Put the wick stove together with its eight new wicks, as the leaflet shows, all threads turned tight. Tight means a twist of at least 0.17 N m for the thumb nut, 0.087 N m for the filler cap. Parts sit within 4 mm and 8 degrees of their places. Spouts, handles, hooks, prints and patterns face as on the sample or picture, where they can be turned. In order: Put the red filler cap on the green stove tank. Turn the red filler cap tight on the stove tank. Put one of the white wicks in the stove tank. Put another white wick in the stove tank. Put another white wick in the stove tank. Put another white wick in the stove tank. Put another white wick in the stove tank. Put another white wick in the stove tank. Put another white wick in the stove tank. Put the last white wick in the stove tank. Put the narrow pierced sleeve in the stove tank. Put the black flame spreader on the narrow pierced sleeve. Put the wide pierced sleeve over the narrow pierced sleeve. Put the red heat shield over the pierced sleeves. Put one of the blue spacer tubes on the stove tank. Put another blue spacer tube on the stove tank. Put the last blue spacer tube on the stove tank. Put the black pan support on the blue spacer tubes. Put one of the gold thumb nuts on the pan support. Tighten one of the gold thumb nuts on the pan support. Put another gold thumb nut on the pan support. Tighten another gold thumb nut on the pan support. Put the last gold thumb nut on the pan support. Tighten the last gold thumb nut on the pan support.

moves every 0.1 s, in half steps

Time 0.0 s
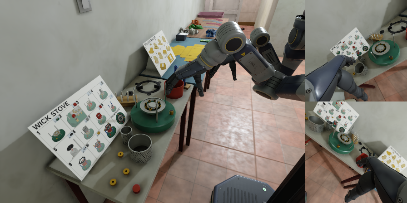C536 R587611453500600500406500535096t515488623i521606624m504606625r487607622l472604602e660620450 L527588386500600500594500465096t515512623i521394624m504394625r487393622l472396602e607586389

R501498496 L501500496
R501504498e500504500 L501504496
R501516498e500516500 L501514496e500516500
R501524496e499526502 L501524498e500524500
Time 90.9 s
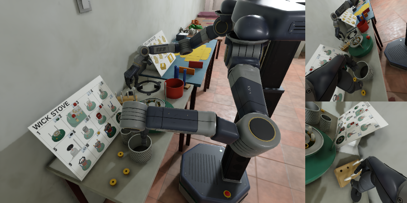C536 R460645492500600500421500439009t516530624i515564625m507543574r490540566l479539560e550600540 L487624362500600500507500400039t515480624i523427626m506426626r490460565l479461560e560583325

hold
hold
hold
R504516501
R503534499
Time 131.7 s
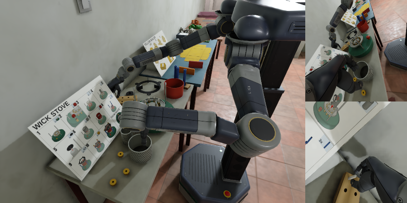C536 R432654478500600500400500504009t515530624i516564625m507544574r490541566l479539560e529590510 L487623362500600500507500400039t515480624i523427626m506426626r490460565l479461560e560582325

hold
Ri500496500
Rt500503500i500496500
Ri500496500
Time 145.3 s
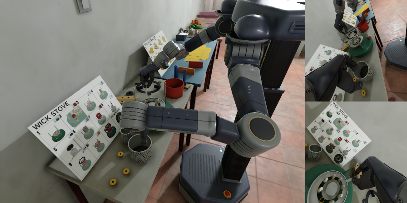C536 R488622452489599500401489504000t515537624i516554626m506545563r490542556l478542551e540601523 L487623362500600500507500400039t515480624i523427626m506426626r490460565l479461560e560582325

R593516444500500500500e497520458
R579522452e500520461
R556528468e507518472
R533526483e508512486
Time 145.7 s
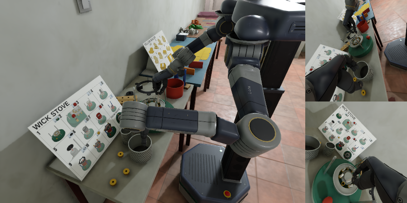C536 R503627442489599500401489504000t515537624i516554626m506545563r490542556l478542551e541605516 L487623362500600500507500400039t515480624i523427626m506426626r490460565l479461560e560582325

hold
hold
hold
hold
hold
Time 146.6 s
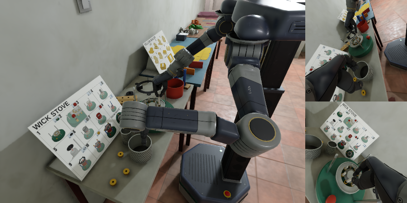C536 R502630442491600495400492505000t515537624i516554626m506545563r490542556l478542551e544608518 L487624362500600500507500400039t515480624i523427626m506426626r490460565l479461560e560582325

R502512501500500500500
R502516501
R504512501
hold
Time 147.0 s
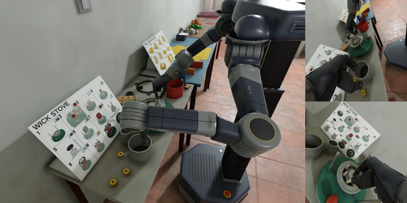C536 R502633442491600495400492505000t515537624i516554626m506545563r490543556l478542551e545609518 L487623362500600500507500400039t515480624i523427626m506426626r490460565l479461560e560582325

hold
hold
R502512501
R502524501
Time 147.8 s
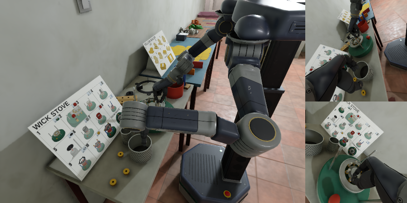C536 R502640442491599495400491504000t515537624i516554626m506545563r490543556l478542551e548612519 L487623362500600500507500400039t515480624i523427626m506426626r490460565l479461560e559582325

R503532503e509504506
R504530501
hold
R503510503
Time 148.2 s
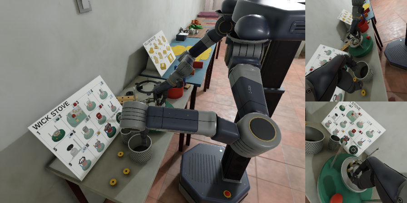C536 R502644442491599495400491504000t516538624i516553626m506545563r490543556l478542551e550612519 L487623362500600500507500400039t515480624i523427626m506426626r490460565l479461560e559582325

hold
hold
R503504503t500508497i501491497 L483480504
R503500503t500503499i500497499 L465460508
R500500504t500499500i500501500 L448444512
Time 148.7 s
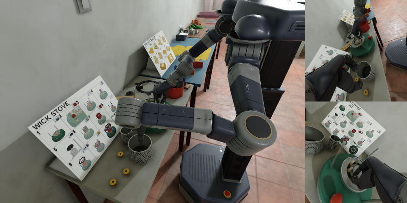C536 R502644442491599495400492504000t516537624i516554626m506545563r490543556l478542551e550612519 L483619363500600500507500400039t515480624i523427626m506426626r490460565l479461560e555580325

R500496504t500498500i500502500 L439436512e432452510
R503476503t500497500i500503500 L446448511e442456511
R500452500500498500500t500496500i499504500 L461468511
R486432486501492498500t500488500i499513499m500498503r500498504l501498503 L483486506
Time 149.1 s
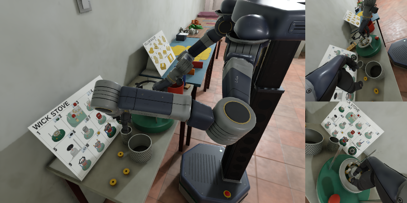C536 R502639442492600495400492504002t516534624i516557626m506545563r490543556l478542551e548611519 L471609365500600500507500400039t515480624i523427626m506426626r490460565l479461560e543572328

R470424467501486498500t500481500i499520499m500499503r500499504l500499503e440454472 L497494501
R450438446503480499500t499476500i499525500m500499507r500498507l501498505e436444462
R436458434503476497500t499480500i499521500l500499503
R429474429501476496500t499489500i500513500m500500506r500500504
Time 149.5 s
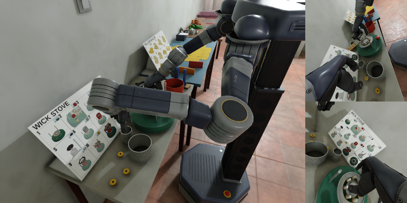C536 R493626433494600496401494492035t515512625i515580626m506543569r490541562l478540556e535600510 L470608365500600500507500400039t515480624i523427626m506426626r490460565l479461560e542571328

R427488428501478498500t500496500m500500504r500500502l500500502
R427498428503480499500m500500503r500500502
R427508428503480499500r500500502e474456436
R427522428501478498500l501500502
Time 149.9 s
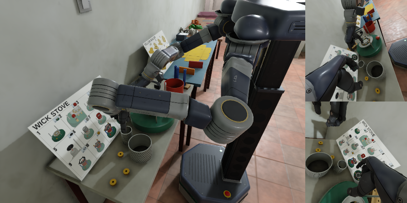C536 R477624417498600498403497475046t515505625i515589625m506543574r490540565l478540558e528590496 L470608365500600500507500400039t515480624i523427626m506426626r490460565l479461560e542571328

R431538434501476498500
R443562447502478501500
R457578462501482503500
R478576480502486501500
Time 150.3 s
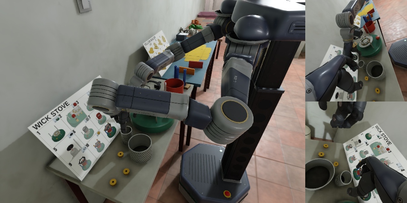C536 R461637402500600500409500458046t515505625i515589625m506543574r490541566l479539559e528586481 L470608365500600500507500400039t515480624i523427626m506426626r490460565l479461560e542571328

R493560497500490500500
R499534504499496502500
hold
hold
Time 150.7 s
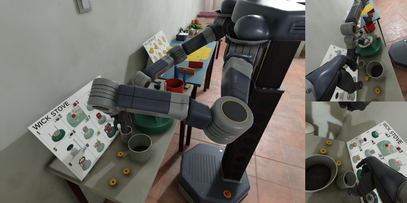C536 R460645401500600500411500454046t515505625i515589625m506543574r490541566l479539559e529588478 L470608365500600500507500400039t515480624i523427626m506426626r490460565l479461560e542571328

R503500503
hold
hold
R503512503
R503526503
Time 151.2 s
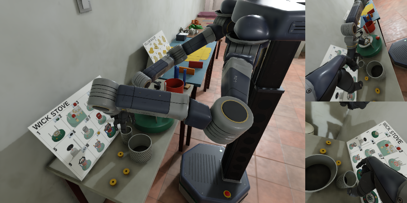C536 R460646401500600500411500454046t515505625i515589625m506543574r490541566l479539559e530589478 L470608365500600500507500400039t515480624i523427626m506426626r490460565l479461560e542571328

R506532502
R504528501
R504526501
R504522501
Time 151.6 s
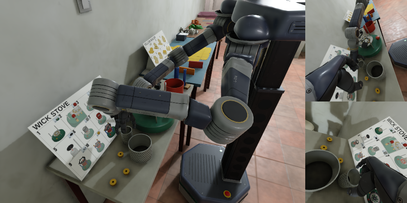C536 R460653401500600500411500454046t515505625i515589625m506543574r490541566l479539559e531591476 L470608365500600500507500400039t515480624i523427626m506426626r490460565l479461560e542571328

R503512503
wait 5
R504496501
hold
hold
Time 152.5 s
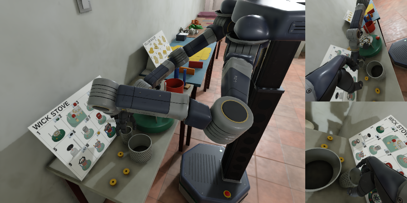C536 R460655401500600500411500454046t515505625i515589625m506543574r490541566l479539559e532591475 L470608365500600500507500400039t515480624i523427626m506426626r490460565l479461560e542571328

hold
Rt500503500i500496500
hold
Rt500503500i500496500
Rt500503500i500495500
Ri500495500
Rt500503500i500495500
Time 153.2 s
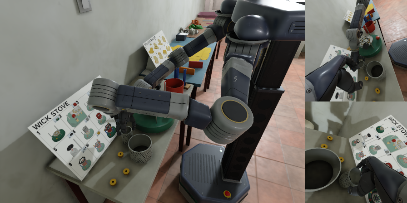C536 R460655401500600500411500454039t515509625i515582625m506543574r490541566l479539559e532591475 L470608365500600500507500400039t515480624i523427626m506426626r490460565l479461560e542571328

Rt500503500i500495500
Rt500503500i500495500
Rt500501500i500497500
Rt501507499i501493499m500500498r500500498l500500499
Rt501513499i502488498m500500497r500500497l500500497
Rt501514499i502487498m500500497
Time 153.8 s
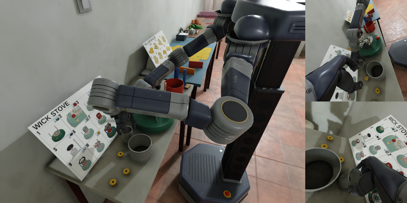C536 R460655401500600500411500454035t515511624i515578625m506544572r490541564l479540558e532591475 L470608365500600500507500400039t515480624i523427626m506426626r490460565l479461560e542571328

R504484501t500516498i501485498m500500497r500500497l501501497
R504462501500502500500m500500497r500500497e490484509
R504436506500506500500t501516498m500500497l501501498e483478515
R508414512500510500500m500500497r500500497l500500498e482476523
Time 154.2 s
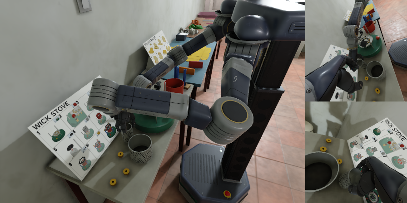C536 R461647401500600500410500456034t515512624i515578625m506544568r490541561l479541555e530589478 L470608365500600500507500400039t515480624i523427626m506426626r490460565l479461560e542572328

R515404521500512500500e482478534
R525408534500512500500i501484498m500500497r500501497l500500498e482482540
R535420548500514500500
R545434561500514500500
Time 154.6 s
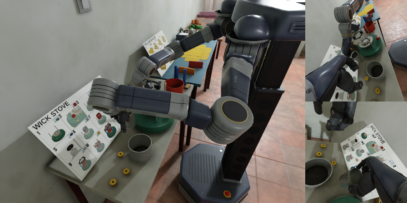C536 R465628408499600500406499465034t515512624i515578625m506544565r490541558l479541553e526586488 L470608365500600500507500400039t515480624i523427626m506426626r490460565l479461560e542571328

R553452573501514498500m500501498r500501498l500501498
R557468579501514498500
R560482582501514498500e513522570
R559490584501514498500e518522569
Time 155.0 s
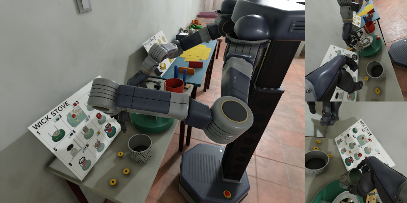C536 R477620425499600499403499475035t515512624i514578626m506545563r490542556l478542551e528590504 L470608365500600500507500400039t515480624i523427626m506426626r490460565l479461560e542572328

R559494584501514498500e524526563
R559498584501514498500e530528559
R553502573501512498500e530526550
R541506555e526520538
